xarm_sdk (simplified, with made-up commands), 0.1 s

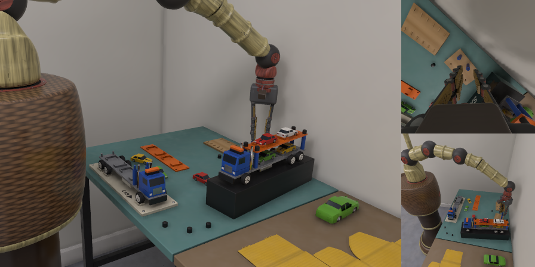R 810 -222 110, 0 0 -100, 51 -86 0, 28. Base. Camera -354 -944 573, 72 62 -33, 66 -75 4
arm.set_servo_cartesian([810.4, -222.1, 109.7, -179.9, -0.2, 30.5])
arm.set_gripper_position(183)
base.move(0.0, 0.0, 0.0)

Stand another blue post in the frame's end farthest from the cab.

arm.set_servo_cartesian([810.7, -221.7, 102.6, -179.9, -0.2, 30.5])
